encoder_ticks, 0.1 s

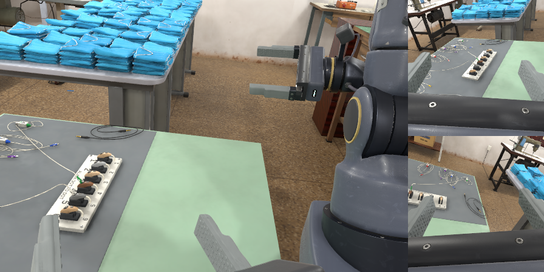R joints 100 -3 -11 150 86 92 -12, 217 -423 263, 96 -28 -10, -22 -88 42, 105. L joints 0 23 -9 133 95 67 5, 395 36 260, 36 -93 -7, -91 -34 -23, 110. Torso joints 424. Camera 369 224 448, -8 -88 -47, -99 4 10
3189,2017,1921,3755,3029,3098,1914,105,2047,2309,1946,3566,3130,2806,2106,110,424

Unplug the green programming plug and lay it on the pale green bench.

3108,1980,2004,3751,3156,2941,1969,94,2048,2310,1946,3566,3130,2806,2105,110,424
